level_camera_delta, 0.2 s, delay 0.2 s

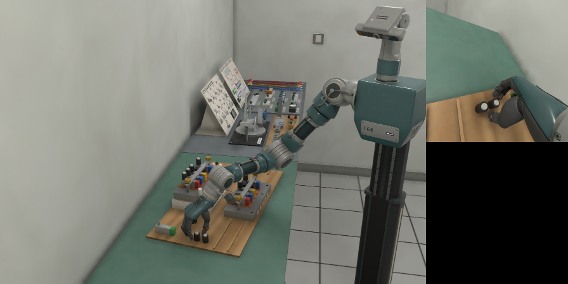R -66 923 1391, 0 100 0, -91 0 -42, 33, tips 15 23 124, 24 71 126, 6 71 125, -10 40 66, -21 39 59. Base. Camera 959, 0 38 93, 100 1 0

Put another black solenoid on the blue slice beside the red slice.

R501503500500500500489t500505500i500494500m500493500r500500500l501500500 B500500500
